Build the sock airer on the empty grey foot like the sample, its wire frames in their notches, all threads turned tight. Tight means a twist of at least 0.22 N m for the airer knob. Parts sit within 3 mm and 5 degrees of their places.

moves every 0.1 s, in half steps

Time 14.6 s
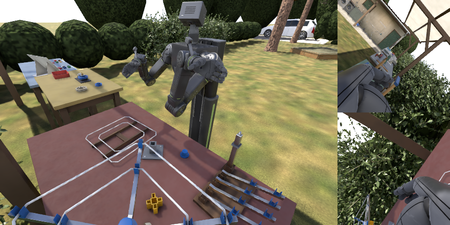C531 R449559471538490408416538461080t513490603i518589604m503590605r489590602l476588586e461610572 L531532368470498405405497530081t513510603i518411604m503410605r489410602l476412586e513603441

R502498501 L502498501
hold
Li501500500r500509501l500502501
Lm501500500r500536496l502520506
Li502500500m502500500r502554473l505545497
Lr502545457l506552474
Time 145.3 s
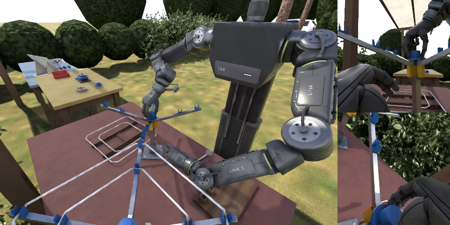C531 R482597407497600498427496431030t512516605i520558606m506559605r492536547l482535542e488552500 L507619374479553582584553487040t512487605i520434605m505435605r491466555l482467550e590563327

R503500503504390502500t501498500r500499503l500498504
R501498503504378502500r500498506l500499503
R500496500502374501500l500499505
R498494499499374502500t500501500
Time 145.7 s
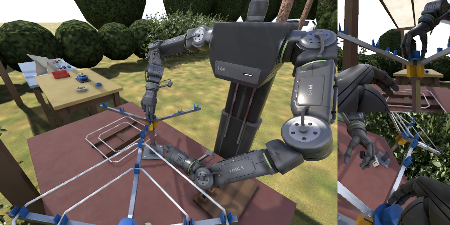C531 R482597408497600500487500401038t512514605i520565606m506564605r492534552l482533546e486539504 L507619374479553582584553487040t512487605i520434605m505435605r491466555l482467550e590563327

R499494497499374502500r500500502
R501496498500372500500i500499500r500500502
R503496497502370501500l500500501
R505496498502370501500r500500502e471544414
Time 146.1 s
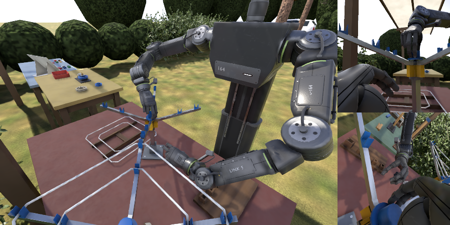C531 R481597408497600499557501418037t512515605i520564606m506564605r492534554l482533549e483543498 L507619374479553582584553487040t512487605i520434605m505435605r491466555l482467550e590563327

R505496498502372501500e462518404
R505496498504380502500e454480403
R505496498504390502500e447438402
R505496498505394504500e446398395
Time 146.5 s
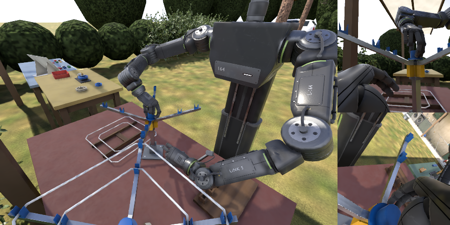C531 R482597407498600497597502476037t512515605i520564606m506564605r492534556l482533550e475542482 L507620374479553582584553487040t512487605i520434605m505435605r491466555l482467550e590563327

R502496501505394504500e453376383
R499496502505388504500e467366371
R498496506505382504500e487370360 Le497498501
R498496504505378504500e504382359
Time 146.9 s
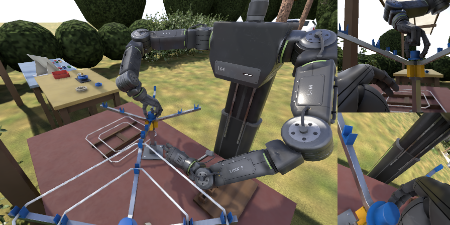C531 R482597407498600497592503540037t512515605i520564606m506564605r492534556l482533550e469521462 L507620374479553582584553488040t512487605i520434605m505435605r491466555l482467550e590563327

R498496504507374505500e519402365
R501496503507378505500e526426385
R503498503505390504500e526448411
R504498502503410503500e524458436
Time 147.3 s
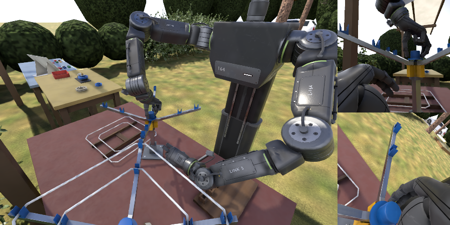C531 R482596407497600498543503590037t512515605i520564606m506564605r492534556l482533550e472506443 L507619374479553582584553488040t512487605i520434605m505435605r491466555l482467550e590563327

R504500502501444503500
hold
R502500501
hold
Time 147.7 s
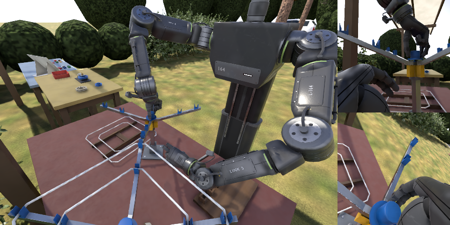C531 R482597407497600498520503598037t512515605i520564606m506564605r492534556l482533550e474503438 L507619374479553582584553487040t512487605i520434605m505435605r491466555l482467550e590563327

hold
R501498503503500497500
R500498506505500493500e502504490
R498498506505500493500
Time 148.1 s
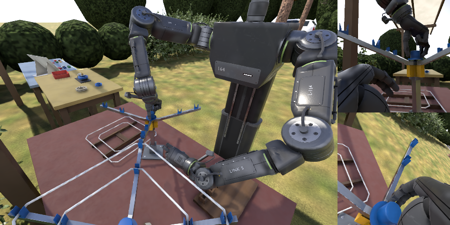C531 R482596408498600499520501598037t512515605i520564606m506564605r492534556l482533550e474503438 L507619374479553582584553487040t512487605i520434605m505435605r491466555l482467550e590563327

R500498504
hold
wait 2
Rt500503500i500496500m499497500
Rt500505500i500494500m499495500
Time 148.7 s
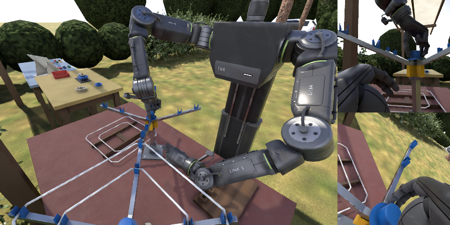C531 R481596408500600500520500598036t512515605i520563606m506564605r492534556l482533550e474503438 L507619374479553582584553487040t512487605i520434605m505435605r491466555l482467550e590563327

Rt500505500i500493500m500495500
Rt500505500i500493500m500495500
Rt500500499i500498500m500495500
Rm500494500
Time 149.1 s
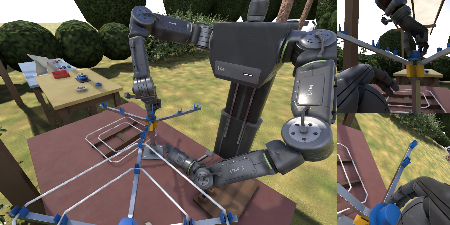C531 R481596408500600500520500598028t512517605i520558606m505558606r492534556l482533550e474503438 L507619374479553582584553487040t512487605i520434605m505435605r491466555l482467550e590563327

Rt500504499i499495499m500499499
Rt501512498i499492498m500498498r500500499l501500499
Rt501515498i499491498m500497498r500500497l501500498
Ri499492498m500496499
R502498501500504500500m500495499l501500498
R502498501500528500500r500500498l501500498
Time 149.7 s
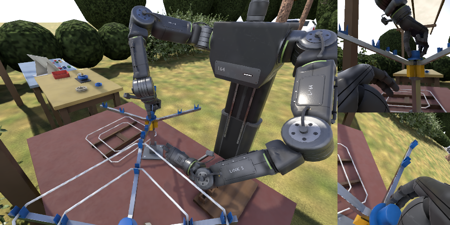C531 R481596408500600500520500598025t512519605i521557606m505558605r492534553l483533548e474503438 L507619374479553582584553487040t512487605i520434605m505435605r491466555l482467550e590563327

R502498501500556500500t502513497r500500498
R501498503500588500500i499491498m500494498r500500498l500500498e487518531
R501500503500608500500r500500498l500500498
R502498501500620500500t503514497r500500498
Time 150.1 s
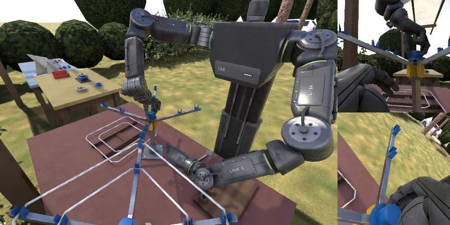C531 R481596408500600500559500581025t511519605i521557606m506558605r492533551l483533545e472505443 L507619374479553582584553488040t512487605i520434605m505435605r491466555l482467550e590563327

R502498501500624500500t504515496i498490497m499493497r500500498l500501498e479540593
R502498501500624500500t504517496r500501498e481554613
R501500503500626500500e488562627
R501500503500626500500l500501499e500562636
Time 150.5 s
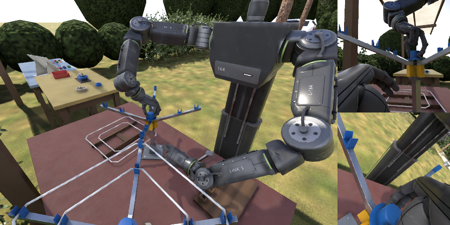C531 R481597408500600501598500520025t512519605i521556606m505557605r492534548l482534544e469513461 L507619374479553582584553487040t512487605i520434605m505435605r491466555l482467550e590563327

R501498503500626500500r499501499e510554632
R501498503500624500500
R502498501499624502500
R502498501499626502500
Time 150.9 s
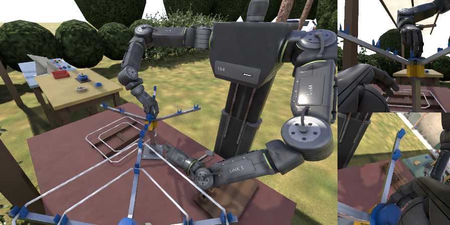C531 R481597408501600501586500448025t512519605i521556606m505557605r491535548l482535543e472519482 L507619374479553582584553487040t512487605i520434605m505435605r491466555l482467550e590563327

R504498502499624502500e535510593 Le499500502
R504498502497620501500
R506500500497614501500e531520565 Le499500502
R507500499497610501500e529528549
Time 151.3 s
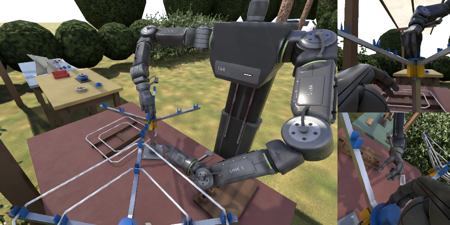C531 R481597408501600501530501405025t512519605i521556606m505557605r491535548l482535543e478521496 L507619374479553582584553487040t512487605i520434605m505435605r491466555l482467550e590563327

R507500499499608502500
R504498500499610502500e512532514
R503498499499616502500
R501498498498616504500
